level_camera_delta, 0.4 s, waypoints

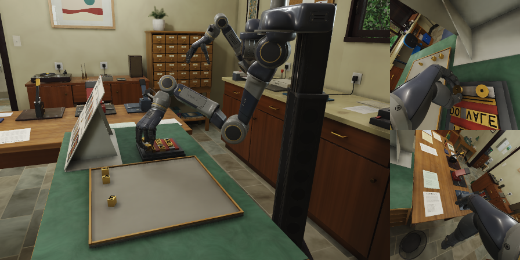R 20 135 1558, 0 100 0, -96 0 29, 96, tips 15 -12 123, 21 106 124, 4 106 125, -13 107 122, -28 104 102. L -174 397 998, 4 100 5, 65 -6 75, 19, tips 15 -28 124, 24 -62 125, 6 -64 125, -10 -40 64, -21 -40 58. Base. Camera 446, 1 32 95, 100 -2 0

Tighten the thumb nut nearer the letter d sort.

R500500500t500500500 L500501500500556500485t502481494i498511497m500508498r500500497l500500497 B500500500
